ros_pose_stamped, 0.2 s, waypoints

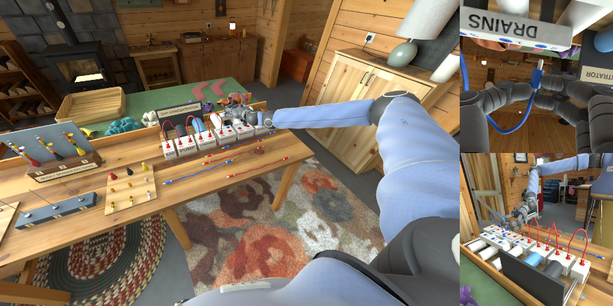R 1045 -291 191, 94 19 -27, -22 97 -7, 5, tips 0 -17 158, 15 15 160, -15 6 160. Base. Head -16 46. Camera 120 -15 762, 67 -19 -71, -28 -96 0
pose: {position: {x: 1.0448, y: -0.2905, z: 0.1906}, orientation: {x: -0.109, y: 0.791, z: 0.036, w: 0.601}}
gripper: {position: 0.0050}
thumb: {thumb_x: 0.0000, thumb_y: -0.0169, thumb_z: 0.1581}
index: {index_x: 0.0152, index_y: 0.0147, index_z: 0.1603}
middle: {middle_x: -0.0152, middle_y: 0.0064, middle_z: 0.1601}
base: {forward: 0.0000, left: 0.0000, turn_left: 0.000}
head: {pan: -0.279, tilt: 0.801}

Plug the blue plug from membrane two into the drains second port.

pose: {position: {x: 1.0856, y: -0.2827, z: 0.1855}, orientation: {x: -0.109, y: 0.791, z: 0.035, w: 0.602}}
gripper: {position: 0.0000}
thumb: {thumb_x: 0.0000, thumb_y: -0.0119, thumb_z: 0.1561}
index: {index_x: 0.0152, index_y: 0.0107, index_z: 0.1583}
middle: {middle_x: -0.0152, middle_y: 0.0024, middle_z: 0.1581}
base: {forward: 0.0000, left: -0.0001, turn_left: 0.000}
